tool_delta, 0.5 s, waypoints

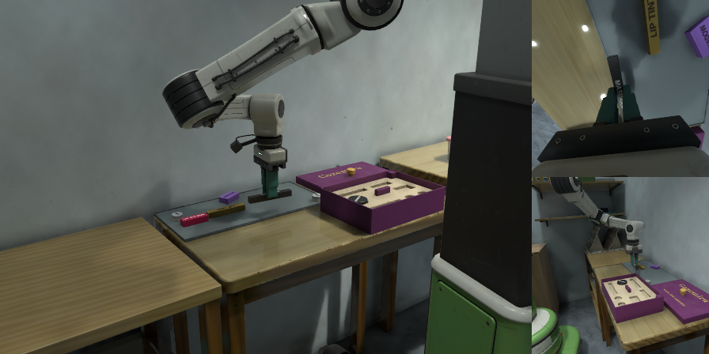R 1 461 1269, 0 100 0, -44 0 90, 14. Base. Camera 535, -1 31 95, 100 2 0

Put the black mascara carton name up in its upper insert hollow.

R344391459500500491497 B500500500
